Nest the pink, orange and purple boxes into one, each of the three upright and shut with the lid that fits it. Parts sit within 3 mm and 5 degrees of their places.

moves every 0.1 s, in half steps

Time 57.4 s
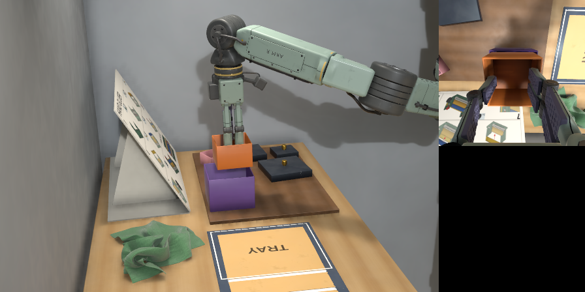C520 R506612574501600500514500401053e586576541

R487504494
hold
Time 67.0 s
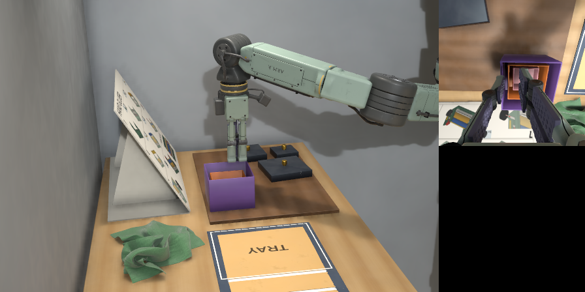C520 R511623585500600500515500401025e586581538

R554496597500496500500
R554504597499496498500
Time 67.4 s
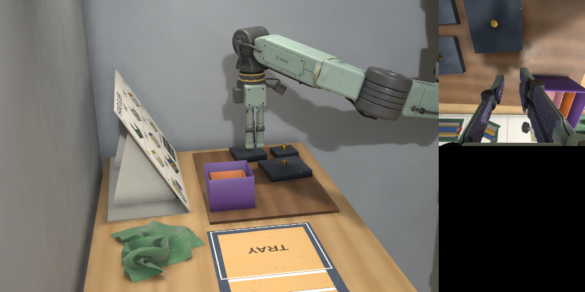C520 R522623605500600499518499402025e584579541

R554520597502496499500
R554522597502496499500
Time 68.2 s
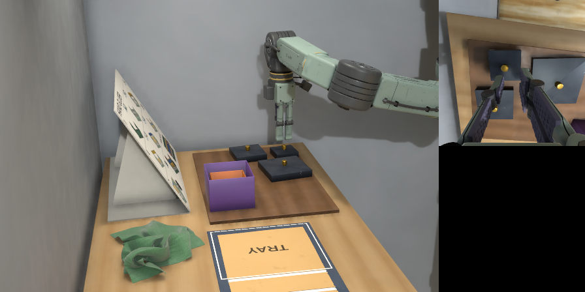C520 R543632642500600499524499403025e573578557

R511506519
R505502509
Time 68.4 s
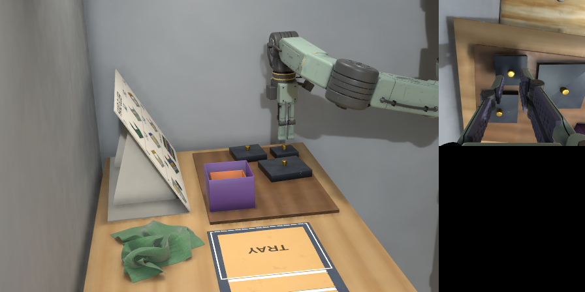C520 R544633645499600500524500403025e572578559

hold
hold
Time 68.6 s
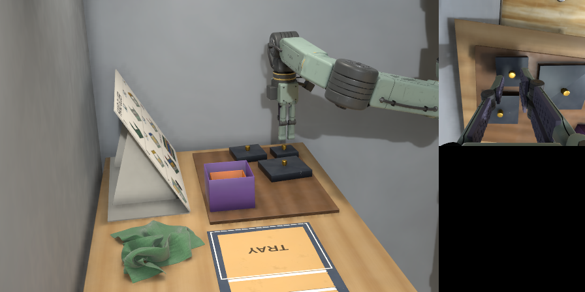C520 R545633645500600500524500403025e572578559

hold
R500518500
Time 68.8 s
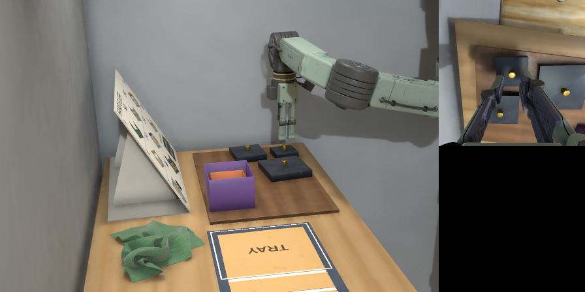C520 R545633645499600500524500403025e572578559

R498536501
R498542501
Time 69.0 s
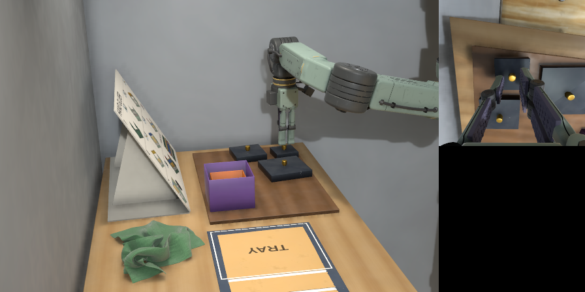C520 R544638645500600500524500403025e571580559

R500534500500500500481
R500522500
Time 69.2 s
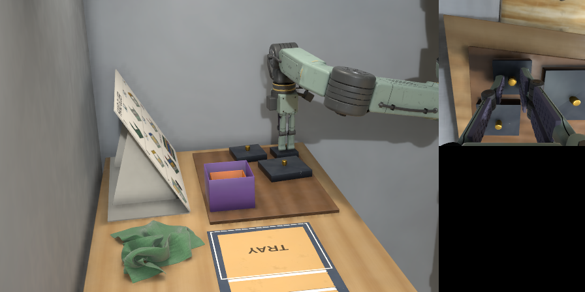C520 R545641645500600500524500403023e571582559

hold
R500502500
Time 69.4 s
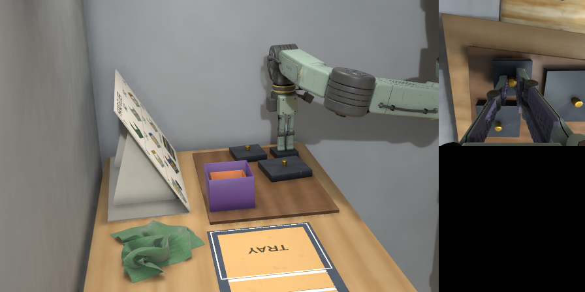C520 R544641645500600500524500403012e571582559

hold
hold
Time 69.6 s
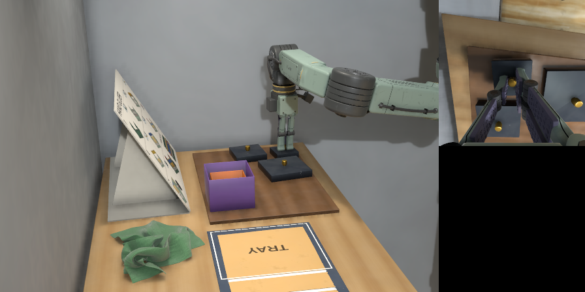C520 R544641645500600500524500403012e571582559

hold
hold
R493472486
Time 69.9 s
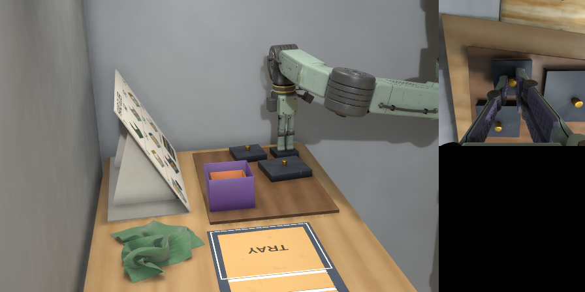C520 R544641645500600500524500403012e571582559

R482444470
R467434446500502500500
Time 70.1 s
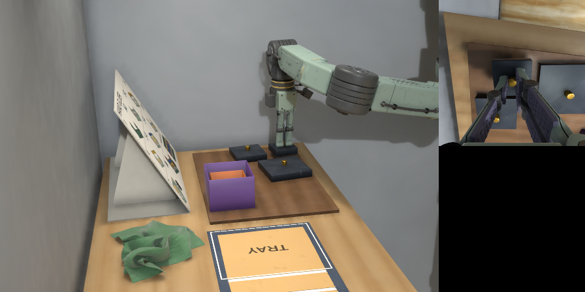C520 R543636642499600500524500403012e572580557

R455440425499504498500
R448452413499506498500
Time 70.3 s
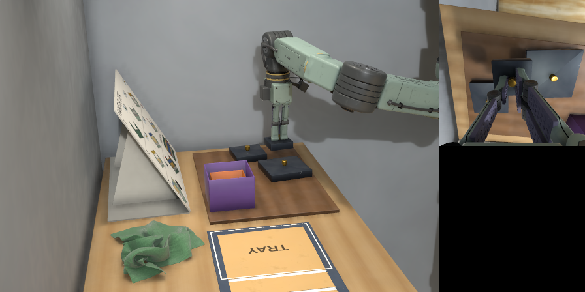C520 R538629634500600500523500403012e576578553

R447460409500506500500
R445466405
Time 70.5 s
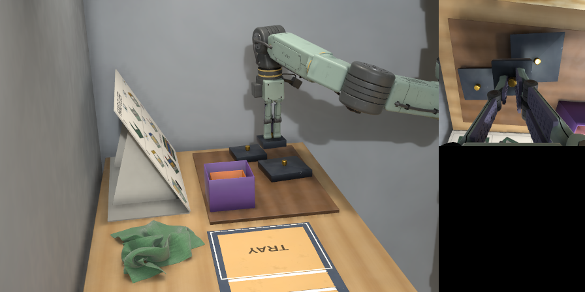C520 R532625625500600501521501402012e579578548

R446474407498504501500
R443478406498506501500
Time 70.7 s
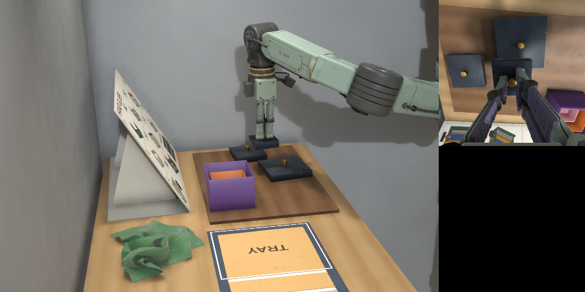C520 R527622615500600500519500402012e581578545

R443478404498506501500
R442480402498506501500
